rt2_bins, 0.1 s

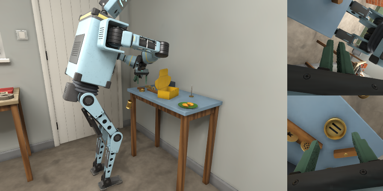R 392 -8 831, 0 0 -100, -82 57 0, 61. L 426 172 822, -70 -37 -61, -53 -29 79, 9. Base. Camera -427 -1267 1140, 53 80 -28, 83 -55 0

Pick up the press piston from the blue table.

0 128 128 128 128 128 153 114 128 128 128 128 128 128 233 128 128 128
